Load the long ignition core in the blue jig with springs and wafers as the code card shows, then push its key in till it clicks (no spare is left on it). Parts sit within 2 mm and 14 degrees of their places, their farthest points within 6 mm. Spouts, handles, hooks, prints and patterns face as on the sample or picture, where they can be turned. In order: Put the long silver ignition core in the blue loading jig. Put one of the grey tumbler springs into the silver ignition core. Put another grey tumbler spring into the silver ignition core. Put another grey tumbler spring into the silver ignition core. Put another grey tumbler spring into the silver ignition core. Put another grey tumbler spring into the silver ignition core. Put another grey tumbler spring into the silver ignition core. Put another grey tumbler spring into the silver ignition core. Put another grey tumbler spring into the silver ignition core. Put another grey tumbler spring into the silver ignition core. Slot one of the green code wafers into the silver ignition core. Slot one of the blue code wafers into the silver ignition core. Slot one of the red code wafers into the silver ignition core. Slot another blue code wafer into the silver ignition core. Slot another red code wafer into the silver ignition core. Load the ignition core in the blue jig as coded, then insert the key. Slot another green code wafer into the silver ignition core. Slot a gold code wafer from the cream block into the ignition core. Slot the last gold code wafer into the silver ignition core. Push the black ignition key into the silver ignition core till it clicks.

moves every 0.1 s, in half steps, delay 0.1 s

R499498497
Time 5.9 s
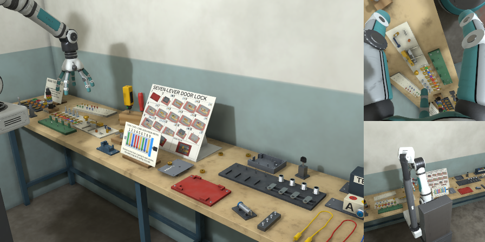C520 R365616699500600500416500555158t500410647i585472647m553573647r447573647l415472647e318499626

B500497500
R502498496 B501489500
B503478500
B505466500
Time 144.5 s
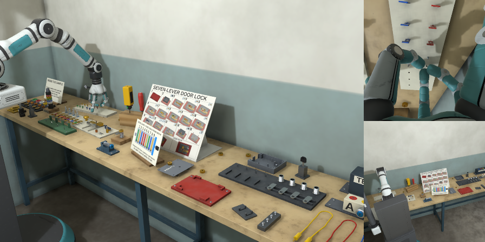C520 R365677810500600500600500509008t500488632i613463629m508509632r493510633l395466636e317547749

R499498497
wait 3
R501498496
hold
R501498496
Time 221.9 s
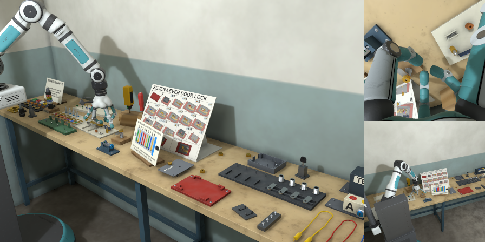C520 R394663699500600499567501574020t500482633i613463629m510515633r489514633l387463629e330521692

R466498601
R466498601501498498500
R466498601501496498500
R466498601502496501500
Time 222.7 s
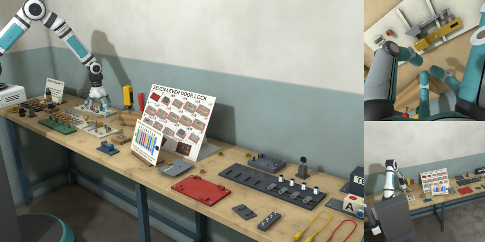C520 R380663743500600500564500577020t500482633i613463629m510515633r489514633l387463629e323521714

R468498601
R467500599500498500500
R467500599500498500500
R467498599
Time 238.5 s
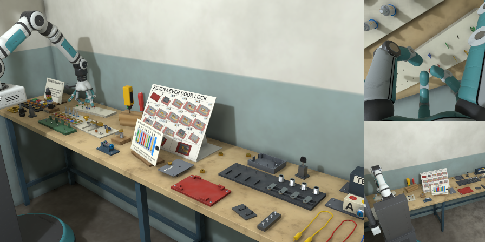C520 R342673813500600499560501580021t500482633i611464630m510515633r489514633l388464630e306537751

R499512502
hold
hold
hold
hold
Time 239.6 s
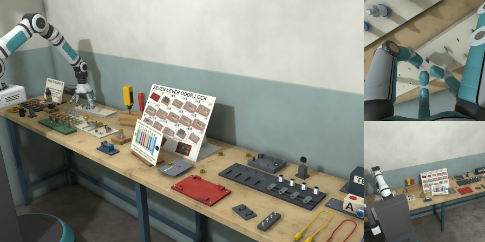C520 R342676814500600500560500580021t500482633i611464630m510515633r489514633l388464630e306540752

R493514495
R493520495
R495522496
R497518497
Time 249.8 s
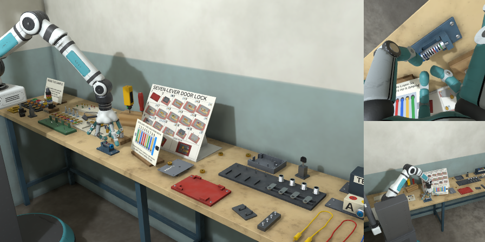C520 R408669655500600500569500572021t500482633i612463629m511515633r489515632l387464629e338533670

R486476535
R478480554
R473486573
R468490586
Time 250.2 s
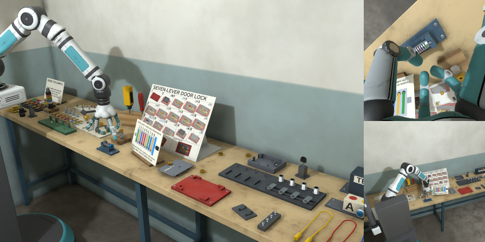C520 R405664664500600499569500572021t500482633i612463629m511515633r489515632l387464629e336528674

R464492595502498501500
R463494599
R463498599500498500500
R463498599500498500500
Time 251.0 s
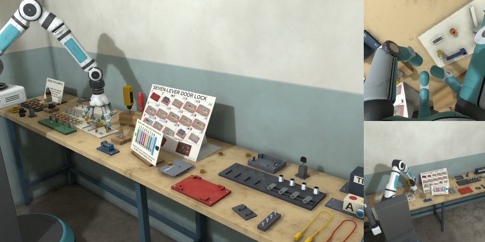C520 R389663706500600500567500574021t500482633i612463629m511515633r489515632l387464629e329520695

R461498598500498500500
R463498599500498500500
R463498599503496499500
R463498597
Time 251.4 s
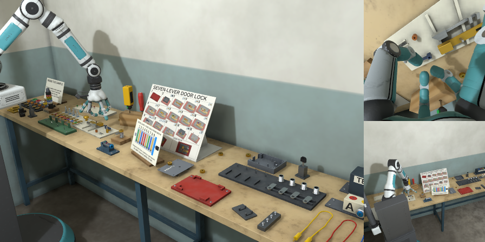C520 R381663728500600499566501575021t500482633i612463629m511515633r489515632l387464629e325519706

R463498597502498501500
R463498597
R463498597500496500500
R463498597
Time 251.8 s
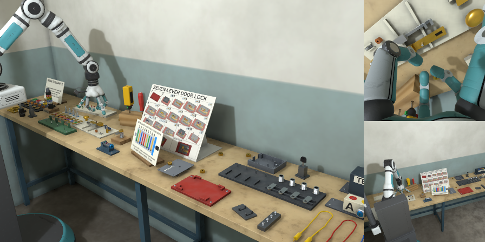C520 R374663750500600500565500576021t500482633i612463629m511515633r489515632l387464629e321520716

R463500599502498501500
R463500599502498501500
R463498597
R463498597502496501500
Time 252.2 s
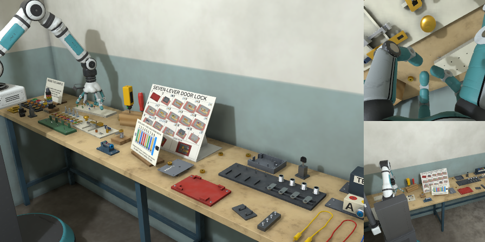C520 R366663772500600499563500578021t500482633i612463629m511515633r489515632l387464629e317522727

R463498597
R463498597
R465500598502498501500
R466504596
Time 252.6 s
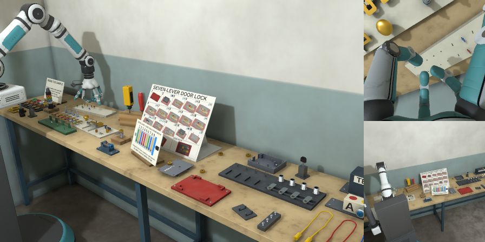C520 R358663793500600499562500579021t500482633i612463629m511515633r489515632l387464629e312527737

R466510590500498500500
R468514584
R473522573503498499500
R479528558
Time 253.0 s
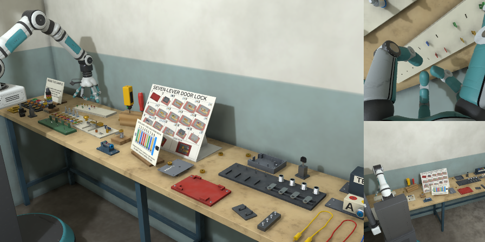C520 R351666813500600499561501580021t500482633i612463629m511515633r489515632l387464629e309535748

R484532539
R490534524
R496530511
R498522506
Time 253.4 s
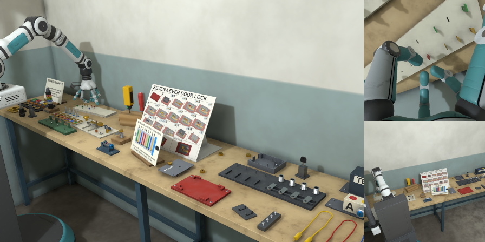C520 R348674822500600500560500580021t500482633i612463629m511515633r489515632l387464629e308544754

R499510502
hold
hold
hold
hold
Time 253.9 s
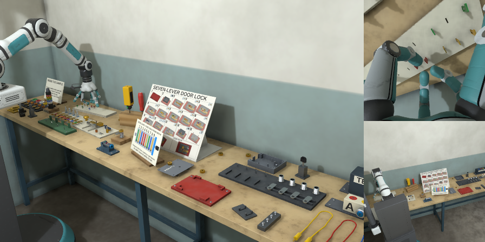C520 R347676822500600500560500580021t500482633i612463629m511515633r489515632l387464629e308547755

hold
R502498494
hold
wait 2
R497506497
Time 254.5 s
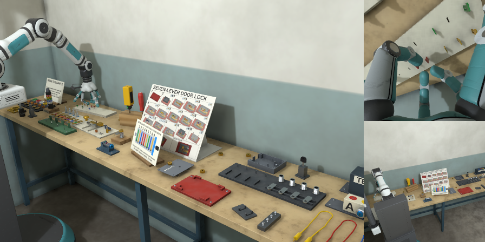C520 R348676822500600500560500580021t500482633i612463629m511515633r489515632l387464629e308546755

R493514495
R494520493
R496522494
R497520497
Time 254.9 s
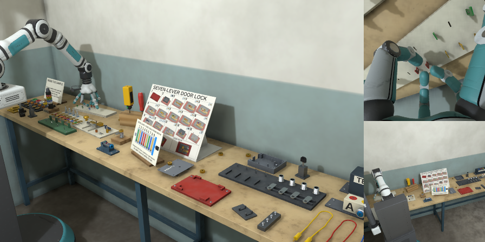C520 R347679821500600500560500580021t500482633i612463629m511515633r489515632l387464629e308548756

R499512497
R501504498
hold
hold
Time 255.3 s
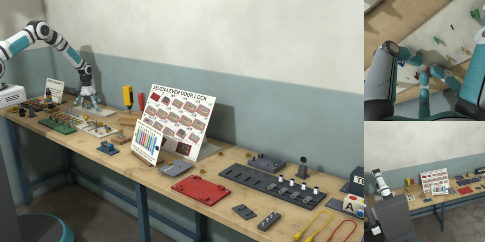C520 R346682821500600500560500580021t500482633i612463629m511515633r489515632l387464629e309550757

hold
Rt500504500m498497500r502497500
Rt500505500m497496500r503496500
Rm497496500
Rt500501499i499501501m499498499r501499499l501500501
Rt500501500i501500500m499499500r501499500l500499500
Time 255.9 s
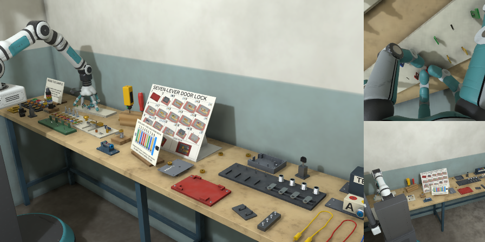C520 R346682821500600500560500580012t500486633i612463629m508512633r492512632l387464629e309550757

hold
hold
hold
R499496497l499500499
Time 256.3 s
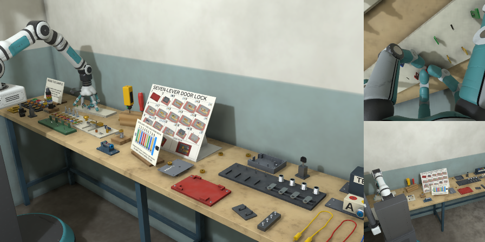C520 R346682821500600500560500580011t500487633i613463629m508511633r492511633l388463630e309550757

R499490497m499499500
R502478494r501499500
R504464489
R508450475m500499499
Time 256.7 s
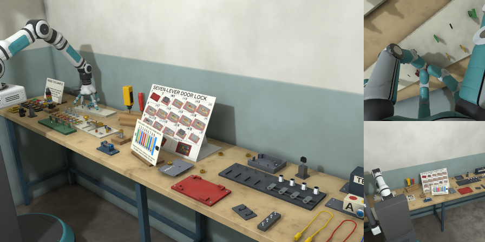C520 R347679821500600500560500580010t500487633i613463629m508511633r492511633l388463630e308548756

R513438458
R521438437
R529450417m499500499
R533466401499502502500
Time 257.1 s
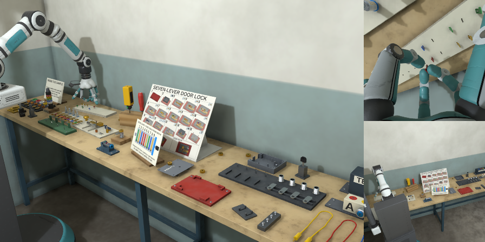C520 R349668813501600500560499580010t500487633i613463629m508510633r492510633l388463630e308537749

R535478396
R535488396498502499500
R535494396498502499500m499501500
R535498396r500501499
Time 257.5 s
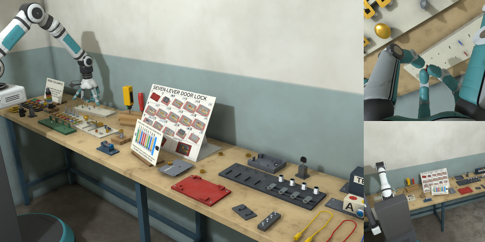C520 R357663789500600500561500579010t500487633i613463629m508510632r492510633l388463630e311526738

R535498396500502500500
R536498394500504500500
R536498394m499500500r501500500
R535498396498502499500
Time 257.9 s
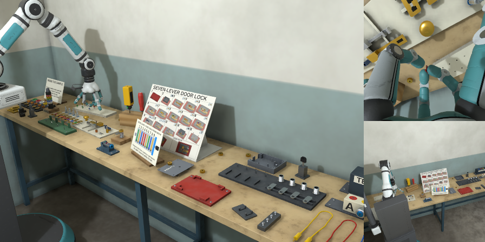C520 R365663766500600501563500578010t500487633i613463629m508511632r492511632l388463630e316521727

R533498395498502499500
R535498396498504499500
R535498396r501500500
R533500395500502500500
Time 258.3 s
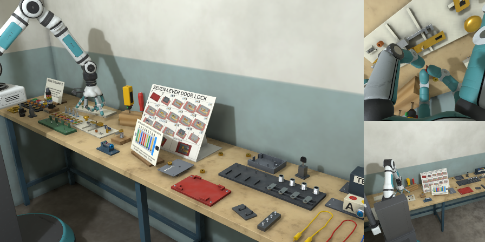C520 R373663744500600500564500576010t500487633i613463629m508511633r492511632l388463630e320518716

R533500395500502500500
R535498396498504499500
R535498397
R535498397498502499500m499499500
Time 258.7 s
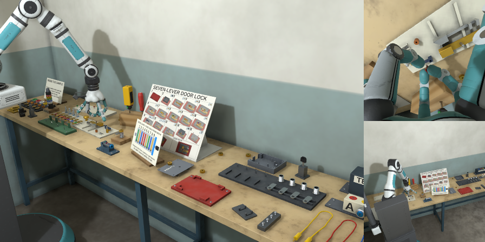C520 R380663724500600501566500575010t500487633i613463629m508511633r492511633l388463630e324518705

R533498395
R533498395500502500500
R533498395500504500500
R533498397498504499500r502499500
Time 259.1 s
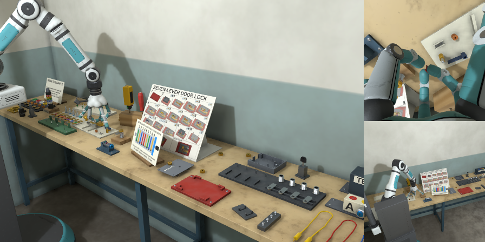C520 R389663698500600501567500574010t500487633i613463629m507510633r492511633l388463630e328519693

R535498397
R533500397498502499500m499500499
R533502397
R531502400r501500499
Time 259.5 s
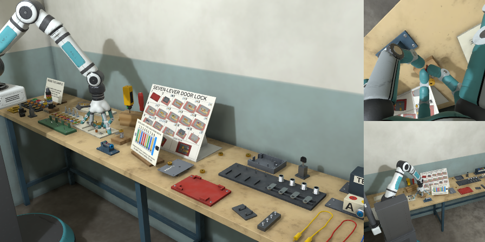C520 R395663679500600500568500573010t500487633i613463629m508510633r493510633l388463630e331522682

R530506409498502499500m499500499
R523514427
R515528452
R508534475
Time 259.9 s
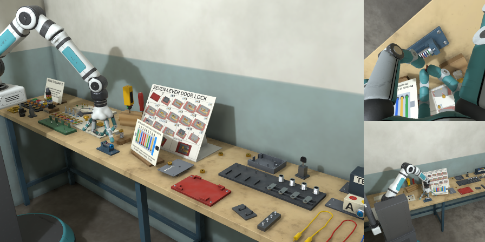C520 R402666658500600500569500573010t500487633i613463629m508510632r493510633l388463630e335527672

R502532490
R499520497
R497508501
Rr501501499
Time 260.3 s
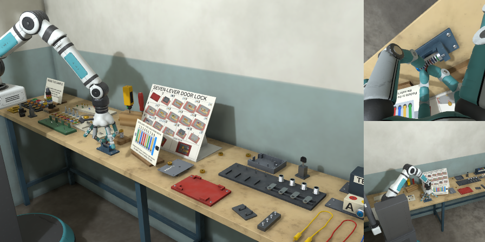C520 R403672655500600500569500572010t500487633i613463629m508510632r493510633l388463630e338532670

hold
hold
hold
R497498501
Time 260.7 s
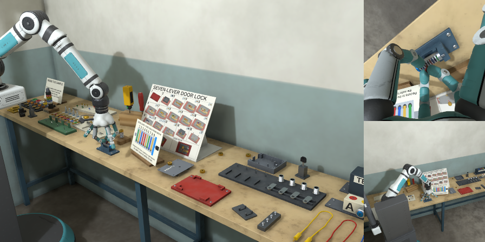C520 R403672656500600500569500572010t500487633i613463629m508510632r493511632l388463630e338532670

R497498503
R497498503r501500500
hold
Rm499501500r500500501
hold
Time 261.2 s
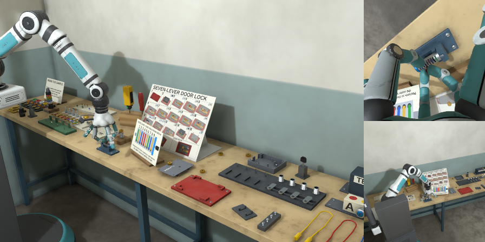C520 R403672656500600500569500572010t500487633i613463629m508510632r492511632l388463630e338532670

hold
hold
Rr501499499
hold
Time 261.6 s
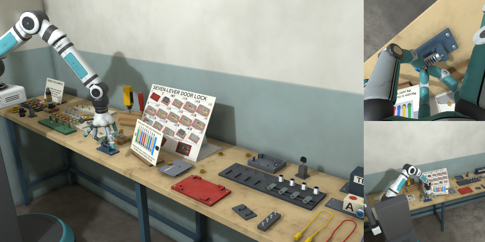C520 R403672656500600500569500572011t500487633i613463629m507511633r492511633l388463630e338532670

R498504499m500499500
R498508499
R497508501
hold
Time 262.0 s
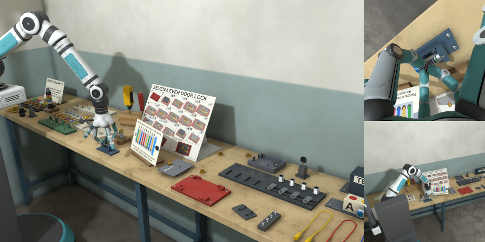C520 R403673656500600500569500572010t500487633i613463629m508511633r492511633l388463630e339533670

R496500500
R496500500m499500500
R495500502
hold
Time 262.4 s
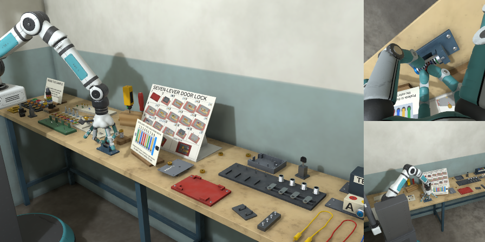C520 R403674656500600500569500572010t500487633i613463629m508510633r492510633l388463630e339533670

R497498503
Rr501500500
R497500503
Rm499500499
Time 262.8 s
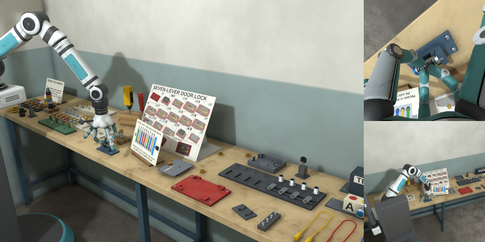C520 R402674657500600500569500572010t500487633i613463629m508511633r492510633l388463630e339533670

R500498500
R501498498
R501500498
R499500497
